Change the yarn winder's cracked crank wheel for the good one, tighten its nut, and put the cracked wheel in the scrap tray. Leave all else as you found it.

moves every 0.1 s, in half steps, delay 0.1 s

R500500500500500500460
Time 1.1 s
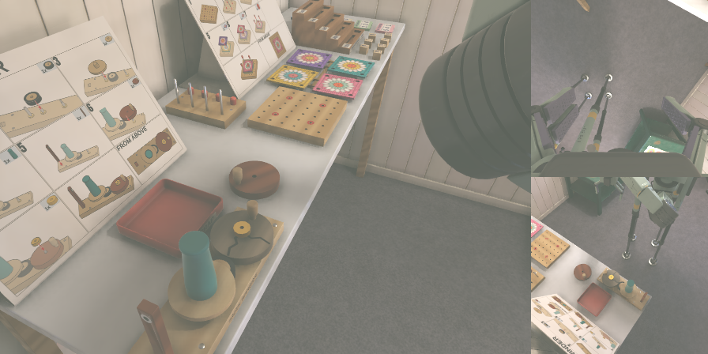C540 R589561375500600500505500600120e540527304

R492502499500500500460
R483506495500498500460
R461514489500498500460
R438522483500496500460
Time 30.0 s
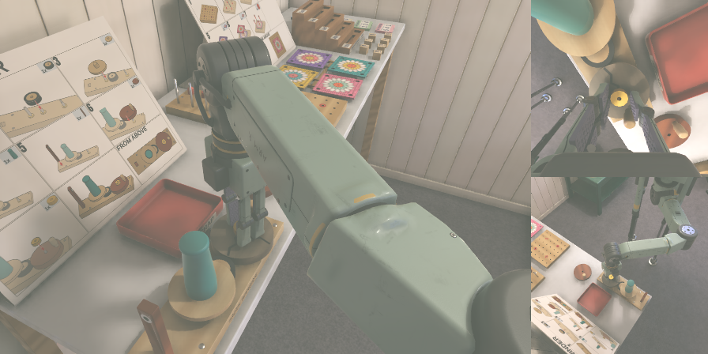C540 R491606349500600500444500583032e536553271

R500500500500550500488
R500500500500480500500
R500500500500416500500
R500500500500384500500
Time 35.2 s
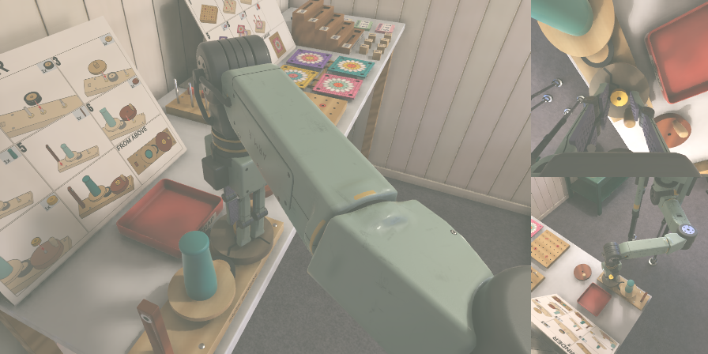C540 R491605349500600500445500583032e536553272

R502500500500550500488
R500500500500478500500
R498500500500416500500
R500500500500384500500e502492498
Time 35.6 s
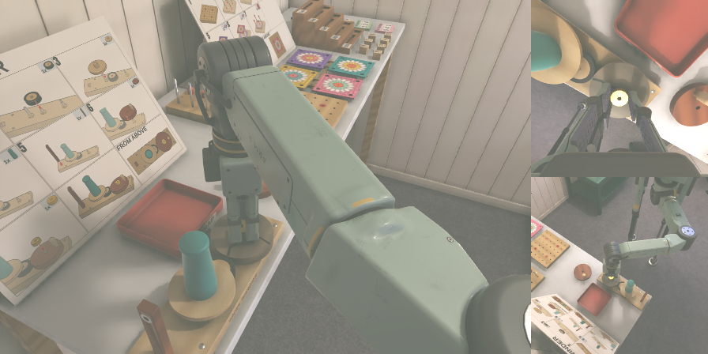C540 R491606349500600500475500597026e536554271

R500500500500378500500
R500500500500378500500
R500500500500384500490
R500500500500410500500
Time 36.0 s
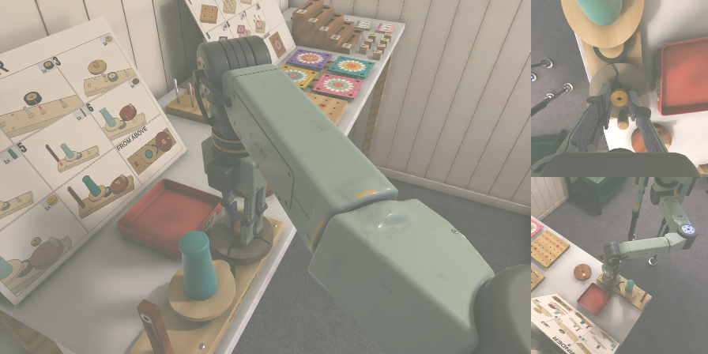C540 R491606349500600500411500545025e536552271

R500500500500444500500
R500500500500472500500
hold
hold
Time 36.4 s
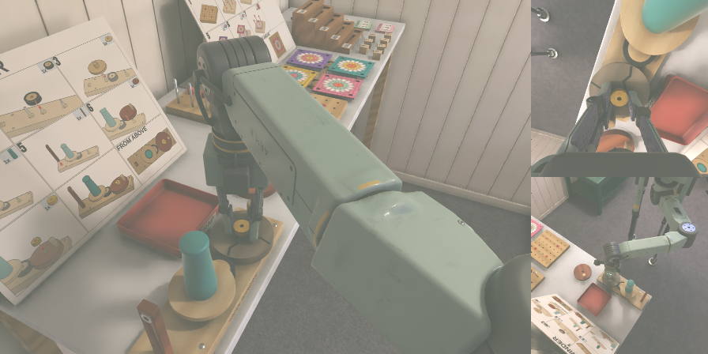C540 R491606349500600500400500500025e537550271

hold
hold
R500500500500548500510
R500500500500598500508
R500500500500622500500
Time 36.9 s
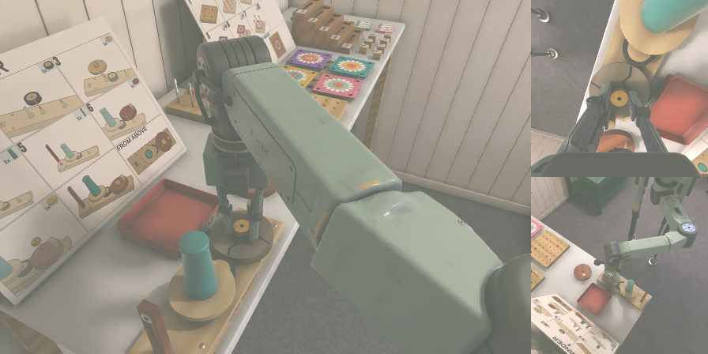C540 R491606349500600500401500511025e537550271

R500500500500624500500
R500500500500622500500
R500500500500614500496
R500500500500590500500
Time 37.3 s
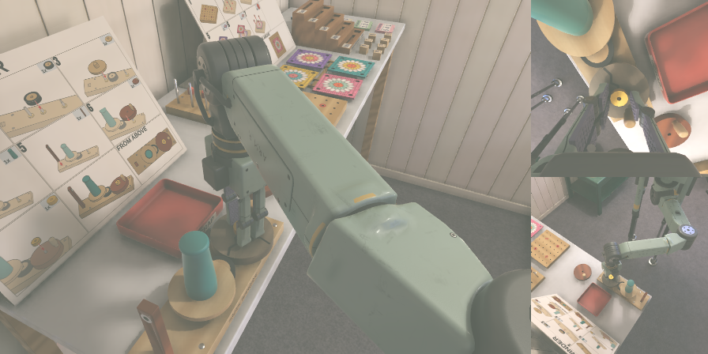C540 R491605349500600500444500583033e536554271

R500500500500550500487
R500500500500480500500
R500500500500416500500
R500500500500382500500
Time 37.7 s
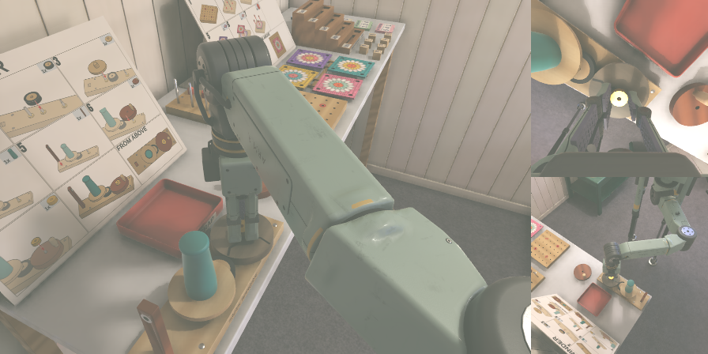C540 R491605349500600500476500597026e536555271

R500500500500380500500
R500500500500378500500
R500500500500384500500
R500500500500410500500e500494502
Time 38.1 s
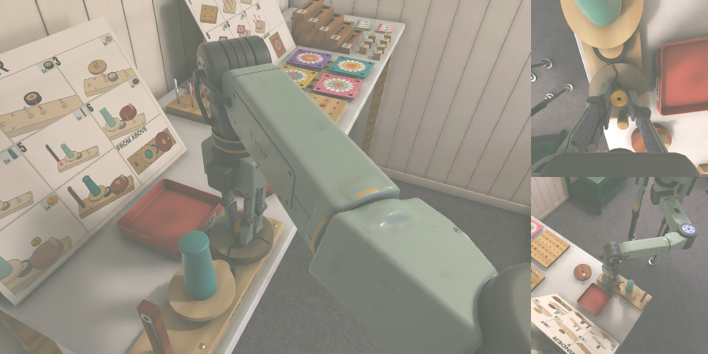C540 R491605349500600500411500545025e537551271

R500500500500450500510
R500500500500520500500
R500500500500584500506
R500500500500614500500
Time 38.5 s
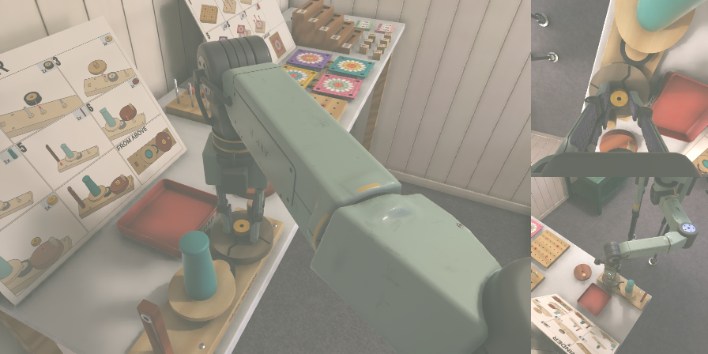C540 R491605349500600500401500514032e537551271

R500500500500622500500
R500500500500624500500
R500500500500618500497
R500500500498590500500
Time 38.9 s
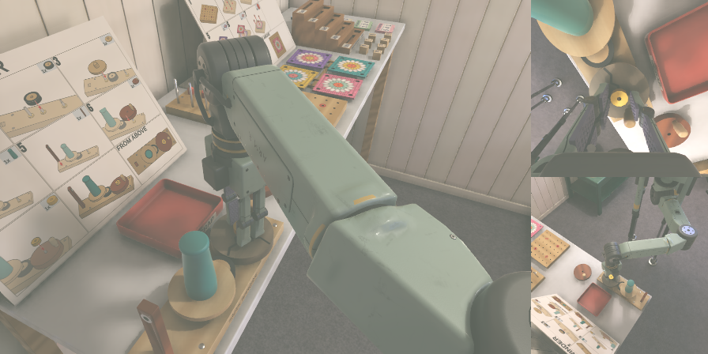C540 R491605349500600501444500583032e536554271

R500500500500550500487
R500500502500480500500
R500500500500416500500
R500500500500384500500
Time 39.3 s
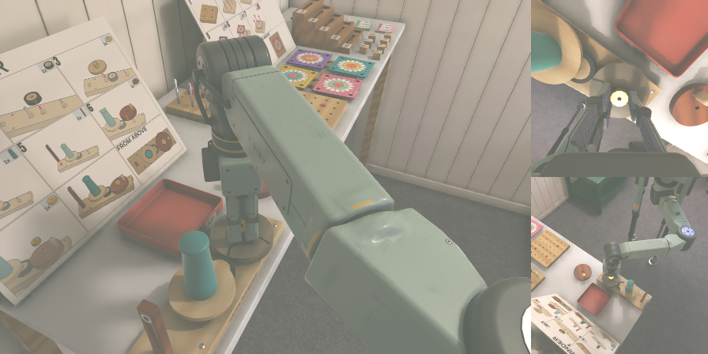C540 R491605349500600500475500597026e536555271

R500500500500378500500
R500500500500376500500
R500498500500382500500
R500496500500412500500
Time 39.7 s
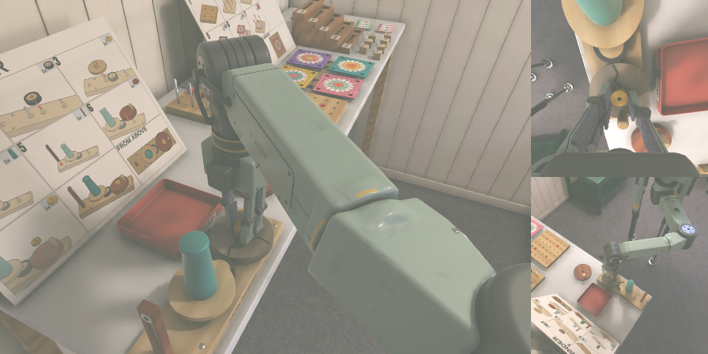C540 R491605349500600500411500545025e536551271

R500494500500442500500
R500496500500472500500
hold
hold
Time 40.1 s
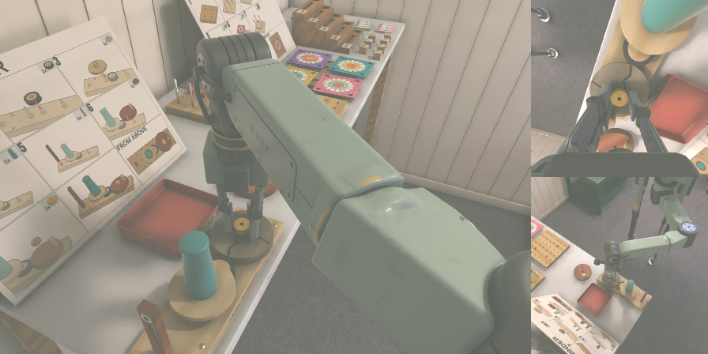C540 R491605349500600500400500500025e537549272

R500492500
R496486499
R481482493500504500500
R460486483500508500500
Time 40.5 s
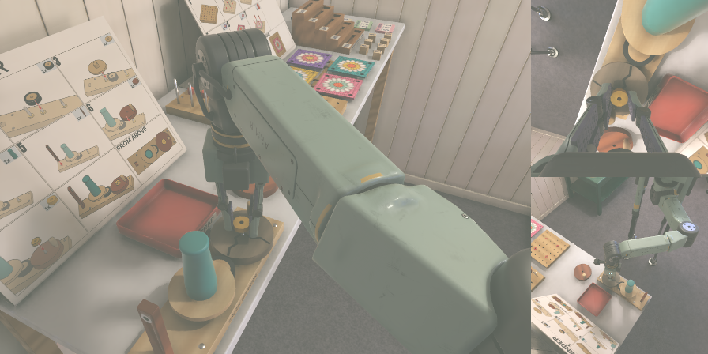C540 R490603349500600500400500500025e537549272

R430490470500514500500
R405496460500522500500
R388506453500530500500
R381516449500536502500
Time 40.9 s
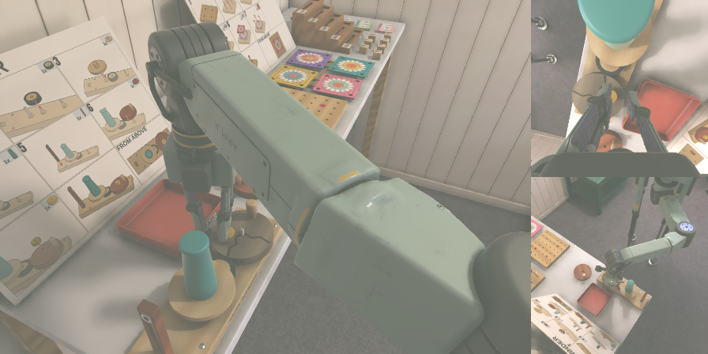C540 R477601344501600501400501510021e536549275

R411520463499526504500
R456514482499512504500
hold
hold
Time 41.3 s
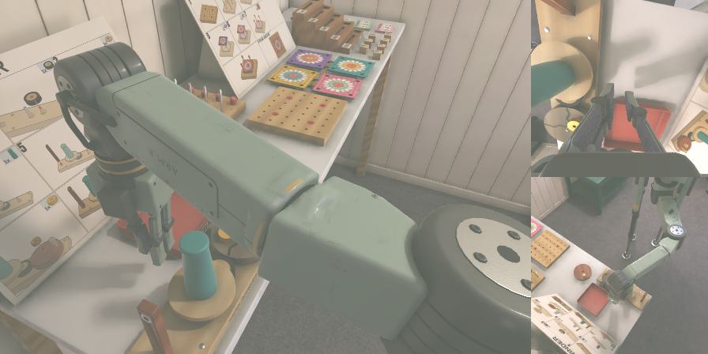C540 R460604336501600501404501527016e533553284

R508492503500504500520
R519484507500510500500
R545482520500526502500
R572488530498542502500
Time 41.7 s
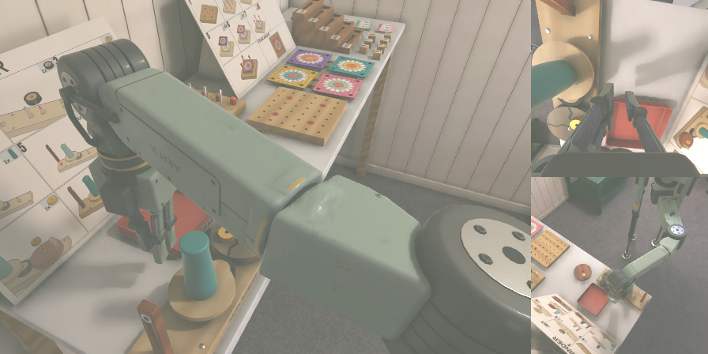C540 R461602337500600501405500530020e533552283

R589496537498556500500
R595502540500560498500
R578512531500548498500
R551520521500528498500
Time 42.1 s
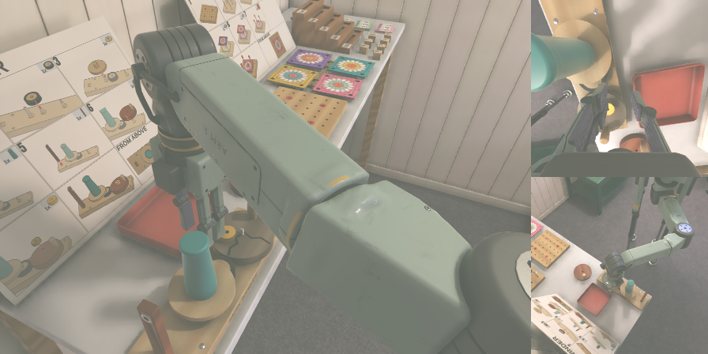C540 R478601344499600500421499562036e536550275

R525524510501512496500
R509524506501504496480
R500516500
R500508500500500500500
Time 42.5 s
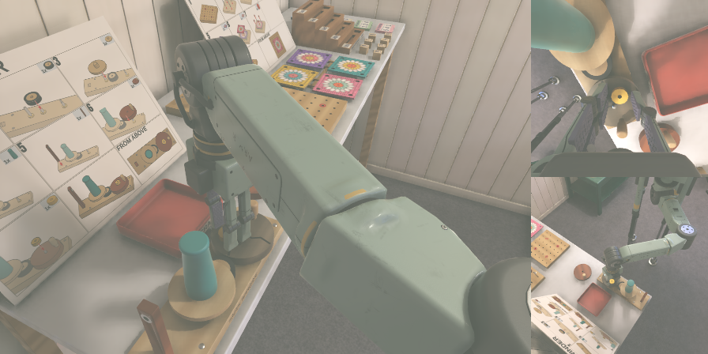C540 R485605347500600500430500571035e536552273

hold
hold
hold
hold
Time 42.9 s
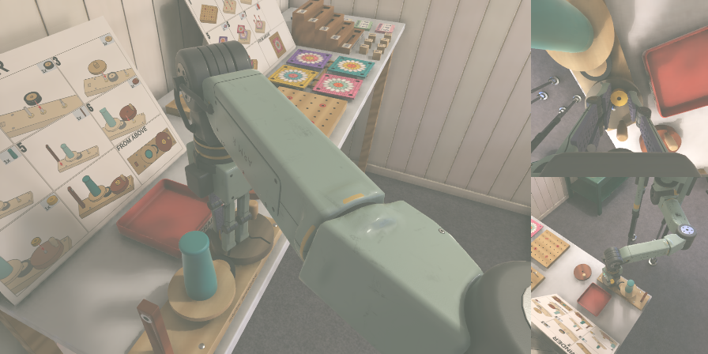C540 R485606347500600500430500572025e536553272

hold
hold
hold
R500492500
R496486499
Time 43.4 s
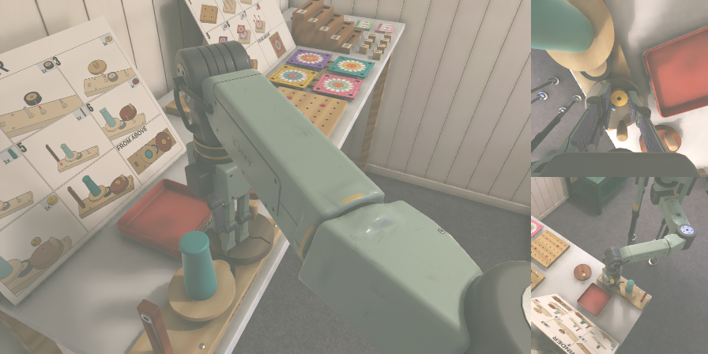C540 R485606347500600500430500571025e536553272

R482484499
R465488500
R440494494
R419500484
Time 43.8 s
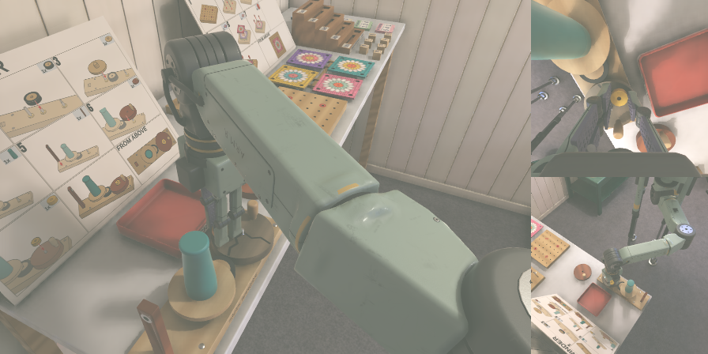C540 R482604347500600500430500571025e535552275

R403510472
R399520461
R411528452
R425534451
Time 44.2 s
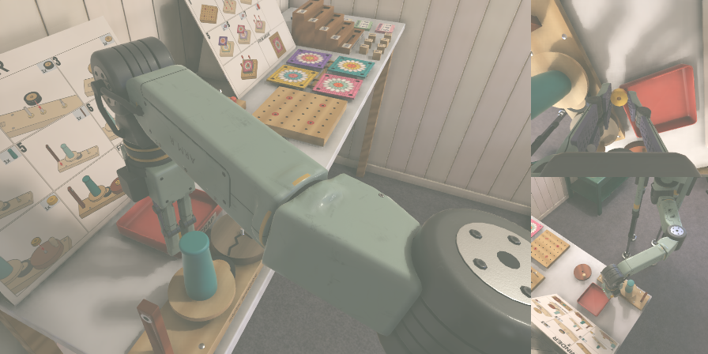C540 R463605342501600500430501572025e532554285

R450538461
R470536475
R488532486
R497524495500500502511
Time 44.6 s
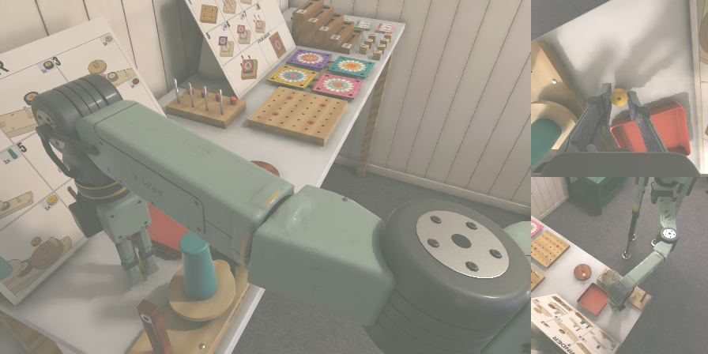C540 R452612334501600500430500572025e531558291

R500514498
hold
R500502500
hold
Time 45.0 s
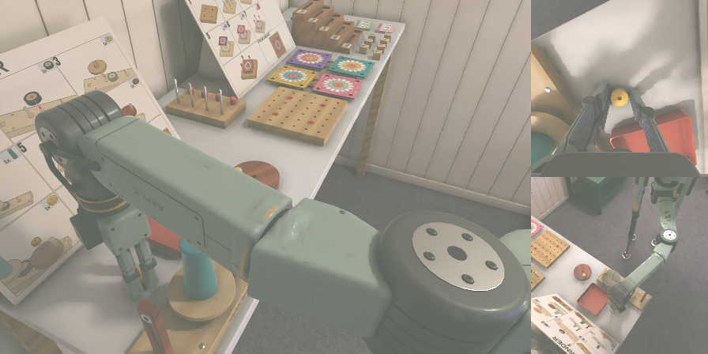C540 R452616333500600500430500572036e531560289

hold
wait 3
R500490500
R500478500
R502460500
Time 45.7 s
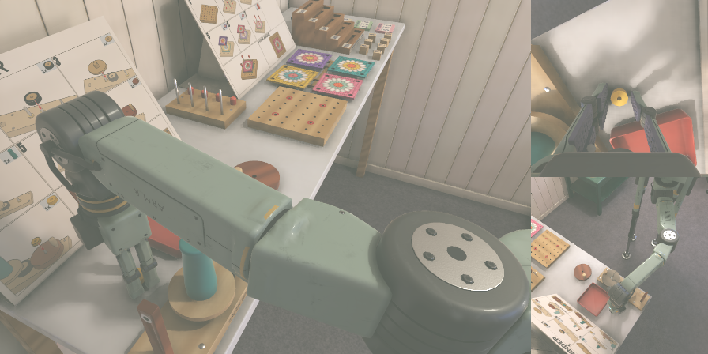C540 R452616333500600500430500572036e531560289

R508446503
R530434517
R556428532
R581438548
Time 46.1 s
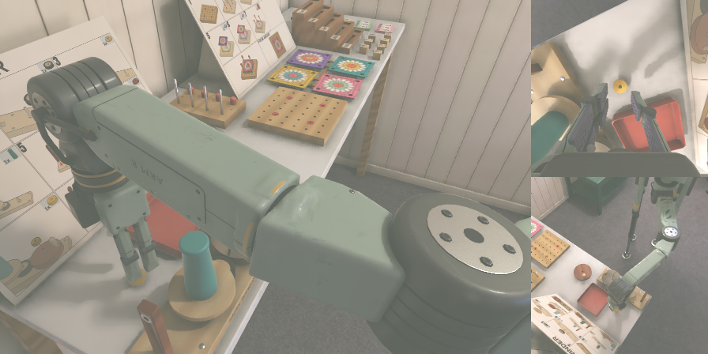C540 R454605335500600500430500571036e531554289

R600452557
R613472566
R617486566
R605504560
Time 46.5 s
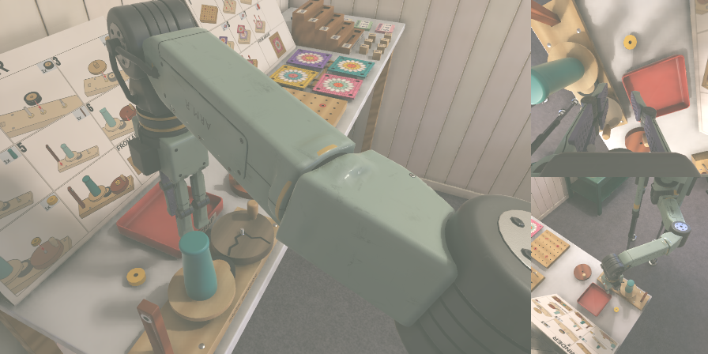C540 R473595346499600500430499572036e535548280

R596518555
R568532540
R539542523
R515542509
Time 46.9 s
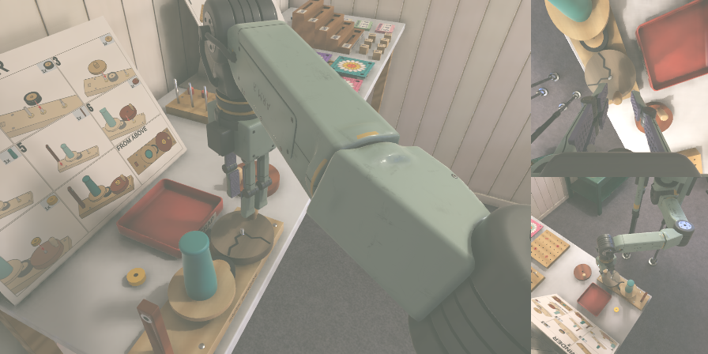C540 R492597356499600499430500572036e535547278

R506534503500500498472
R502518502
R500508502
hold
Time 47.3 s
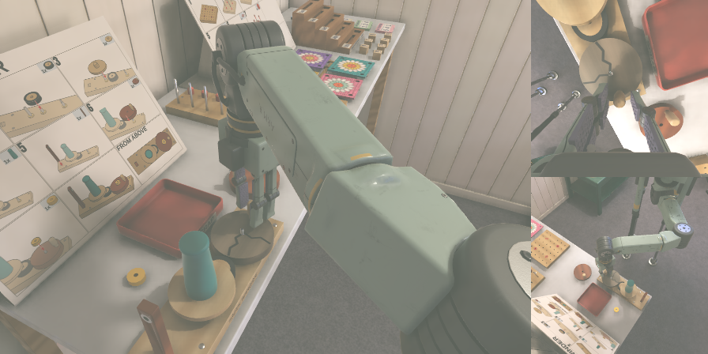C540 R494604358500600499430500571032e535550277

hold
hold
hold
hold
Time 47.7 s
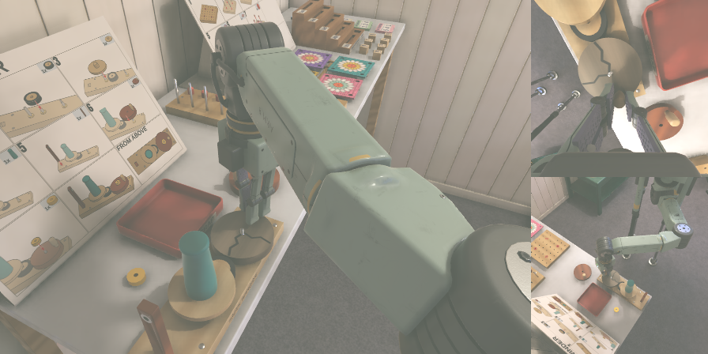C540 R494604358500600500430500572017e535550277

R500494498
R500486500
R500476500
R500470500
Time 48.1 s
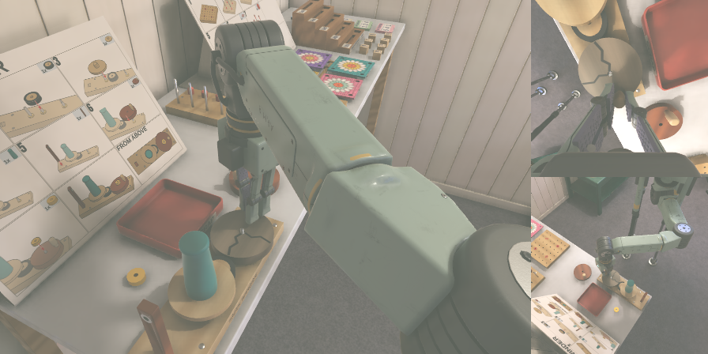C540 R494603357500600500430500572016e535550277

R500464500
R498462502
R482470509
R462484518
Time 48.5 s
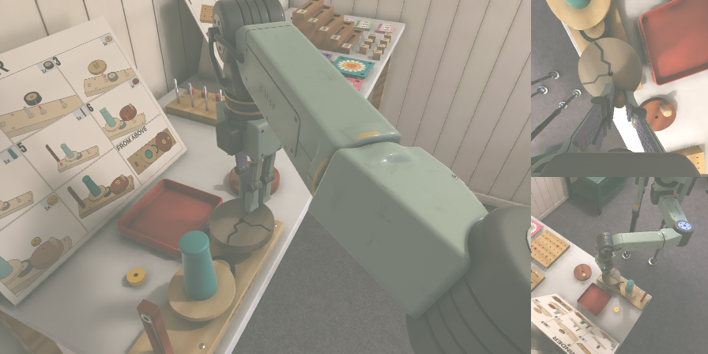C540 R494596358500600500430500571016e535547278

R436494530
R418500541500500500500
R405506547
R403514546
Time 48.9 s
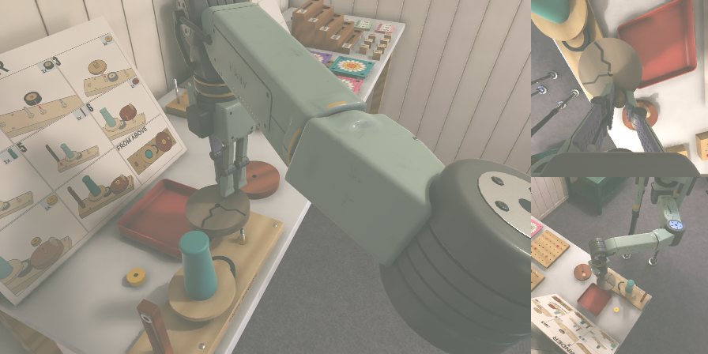C540 R482594363501600500430501572016e533547290

R416522541
R434526533
R458526519
R476520508
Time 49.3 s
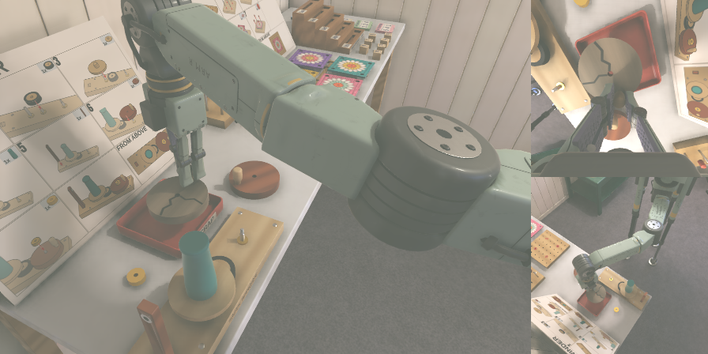C540 R465598372502600500430501572016e532551313

R489512502
hold
hold
hold
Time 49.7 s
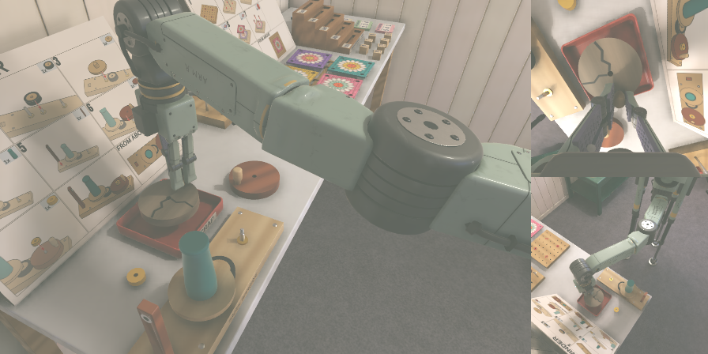C540 R462601373500600500430500572016e532553318

R500506498
R500516500
R500524500
R500524500
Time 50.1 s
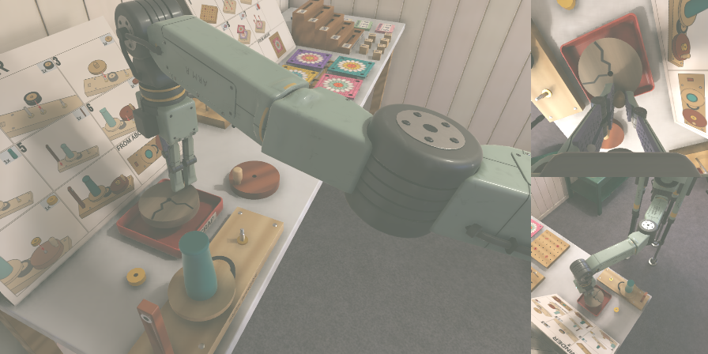C540 R462602373500600500430500571016e532553317

R500522500
R500520500
R500516500
R500510500500500500517
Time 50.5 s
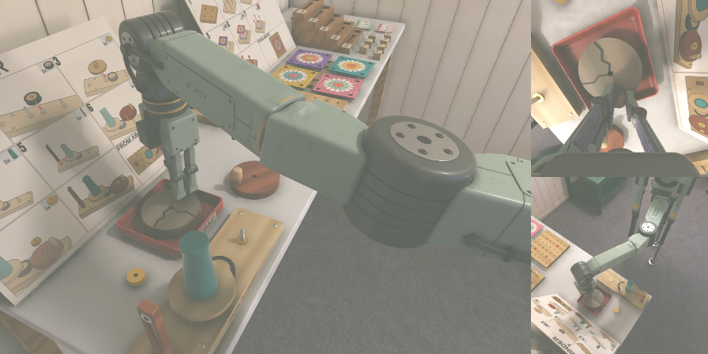C540 R462607373500600500430500572016e531556316

R500506500
hold
hold
hold
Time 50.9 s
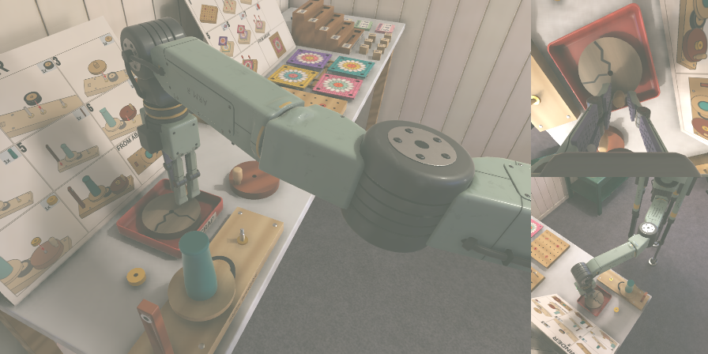C540 R462609373500600500430500572028e531556316

hold
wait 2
R500488500
R500476500
R504464501500494500500
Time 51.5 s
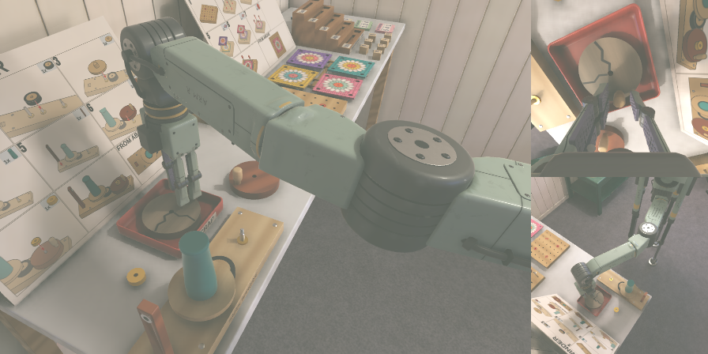C540 R462608373500600500430500572033e531556316

R511458506500486500500
R526462515500474500500
R543470523500460500500
R554482527500444500500
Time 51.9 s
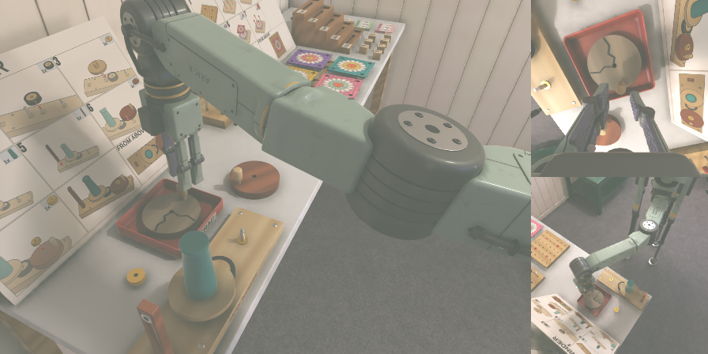C540 R465600375500600500423500564033e532552315

R560488530500434500500
R561492533500430500500
R561494533500432498500
R556496530500444498500
